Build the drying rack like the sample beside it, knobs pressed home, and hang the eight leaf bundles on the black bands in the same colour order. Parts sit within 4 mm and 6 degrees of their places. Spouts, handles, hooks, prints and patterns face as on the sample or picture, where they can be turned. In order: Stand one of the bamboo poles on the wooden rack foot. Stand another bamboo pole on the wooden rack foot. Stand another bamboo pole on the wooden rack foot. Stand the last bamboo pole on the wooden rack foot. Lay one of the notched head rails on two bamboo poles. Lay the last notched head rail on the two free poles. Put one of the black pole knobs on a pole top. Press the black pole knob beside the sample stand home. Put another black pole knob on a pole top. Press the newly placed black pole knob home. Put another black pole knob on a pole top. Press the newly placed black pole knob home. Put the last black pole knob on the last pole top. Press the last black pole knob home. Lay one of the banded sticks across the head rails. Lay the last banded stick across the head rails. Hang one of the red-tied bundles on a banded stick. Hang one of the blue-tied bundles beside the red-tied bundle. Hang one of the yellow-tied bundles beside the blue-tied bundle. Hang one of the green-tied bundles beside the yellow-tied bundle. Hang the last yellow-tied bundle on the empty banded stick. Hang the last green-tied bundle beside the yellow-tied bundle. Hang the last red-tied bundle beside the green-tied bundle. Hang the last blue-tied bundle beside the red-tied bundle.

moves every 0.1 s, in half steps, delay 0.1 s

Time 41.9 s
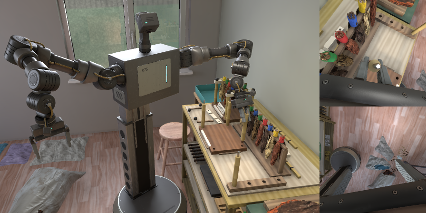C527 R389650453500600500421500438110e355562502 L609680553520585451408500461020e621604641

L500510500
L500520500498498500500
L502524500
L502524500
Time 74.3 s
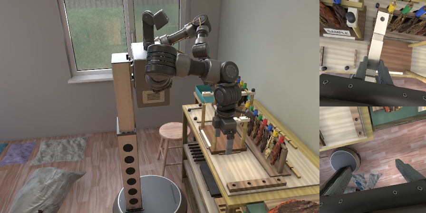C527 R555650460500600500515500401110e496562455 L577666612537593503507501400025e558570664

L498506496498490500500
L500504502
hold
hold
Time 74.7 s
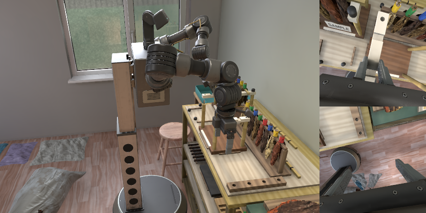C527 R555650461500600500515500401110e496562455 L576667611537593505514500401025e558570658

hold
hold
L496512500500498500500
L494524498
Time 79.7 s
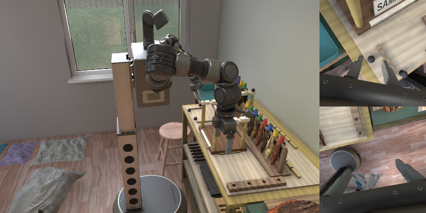C527 R555650461500600500515500401110e496562455 L566713696530593478441500419046e511616752

L500516500
L502532498
L502548498
L502554500500500498500
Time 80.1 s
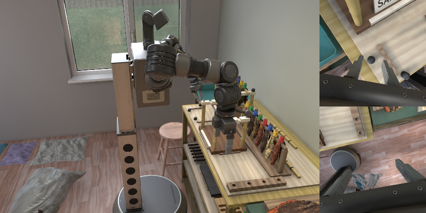C527 R555650461500600500515500401110e496562455 L567717696530593478441499419046e512617752

L500546502
L498532500
L498516500
hold
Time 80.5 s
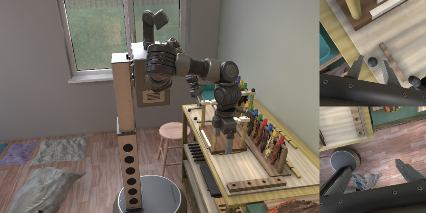C527 R555650461500600500515500401110e496562455 L567726696530593478441500419046e513623750

hold
L500498500500500500460
L500500500500500500460
L500500500500500500460
hold
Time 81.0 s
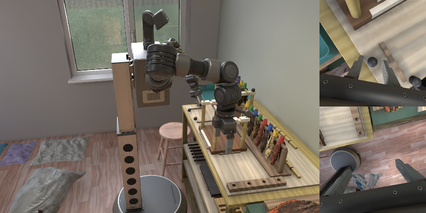C527 R555650461500600500515500401110e496562455 L566726696530593478441500419038e513624750

L500500500500500500469
hold
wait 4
L500476500
L502448500
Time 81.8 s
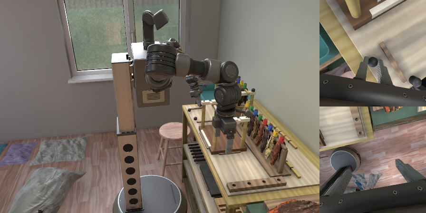C527 R555650461500600500515500401110e496562455 L566726696530593478441500419023e513624750

L504412496e492444510
L504388490
L506372482
L510370474
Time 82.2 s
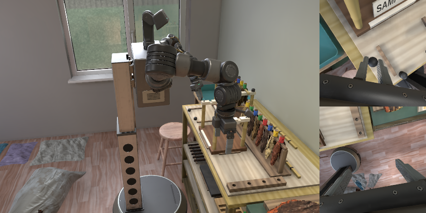C527 R555650461500600500515500401110e496562455 L567710695531592477441500419023e511614752

L518372462
L522380450e540420472
L529390432
L535402416
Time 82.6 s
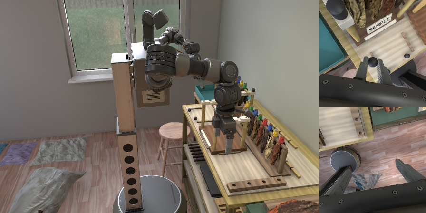C527 R555650461500600500515500401110e496562455 L570684688531592477441500419023e514599750

L541422400
L545444390
L549466382e595456401
L551482378e593468391
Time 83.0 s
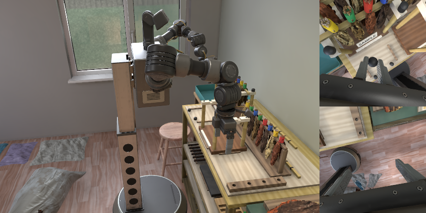C527 R555650461500600500515500401110e496562455 L578667668530593478441500419023e531586736

L551494376e587482385
L549498376e577492385
L549500378e567498381
L547498380e555498386
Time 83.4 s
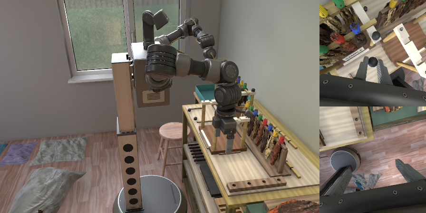C527 R555650461500600500515500401110e496562455 L589664642530593478441500419023e550581712

L545500386
L541500400
L527504432
L516504462
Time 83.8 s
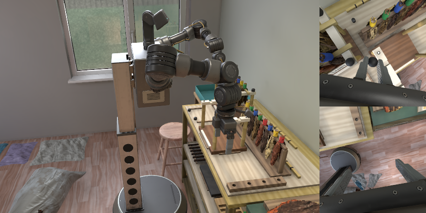C527 R555650461500600500515500401110e496562455 L599665618530593478441500419023e560581689

L506504488
hold
hold
hold
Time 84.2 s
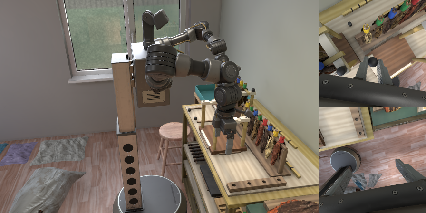C527 R555650461500600500515500401110e496562455 L601665613530593478441500419023e561582684

hold
L498514500500500502500
L498528502
L498534504
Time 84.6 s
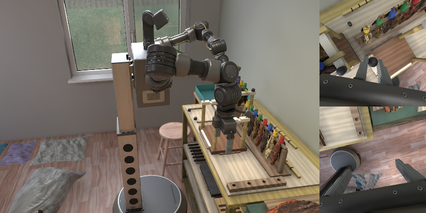C527 R555650461500600500515500401110e496562455 L601666613530593478441500419023e562583684

L498526502
L498516500
hold
hold
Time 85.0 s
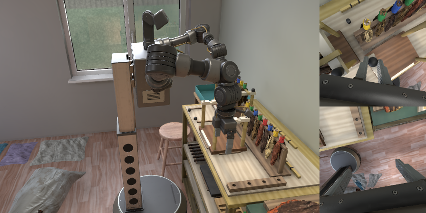C527 R555650461500600500515500401110e496562455 L600672614529593478441499419023e563587684

hold
hold
L500500500500500500515
hold
hold
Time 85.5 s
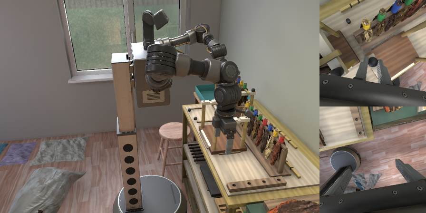C527 R555650461500600500515500401110e496562455 L600672613530593478441499419025e563587684

hold
L500492502
L500480502
L502474500
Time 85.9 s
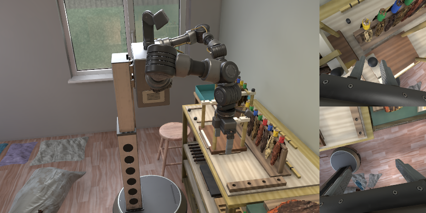C527 R555650461500600500515500401110e496562455 L600672613530593478441499419038e563587684

L506478498
L506486498
hold
hold
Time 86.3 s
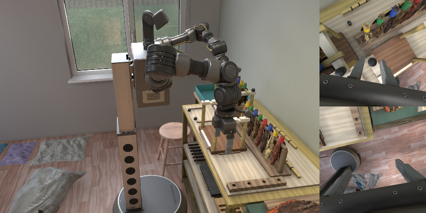C527 R555650461500600500515500401110e496562455 L601667613530593478441499419038e562584684

L500500500500500498462
hold
hold
hold
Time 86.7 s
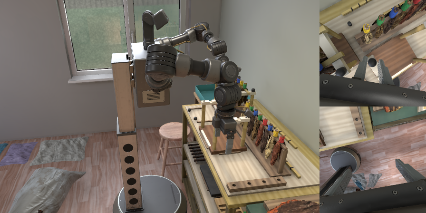C527 R555650461500600500515500401110e496562455 L601667613530593478441500419019e562584684

hold
hold
hold
L500510502
L500522502
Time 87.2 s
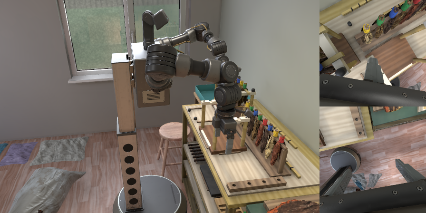C527 R555650461500600500515500401110e496562455 L601667613530593478441500419000e562584684

L500526502
L500530504
L502540506
L504546506e506520496
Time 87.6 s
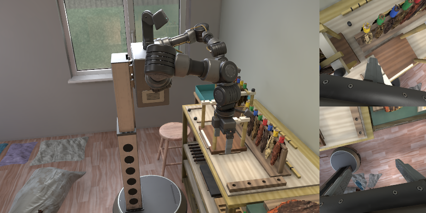C527 R554650461500600500515500401110e496562455 L601669613531592477441500419000e562586684

L502548506e506520492
hold
hold
hold
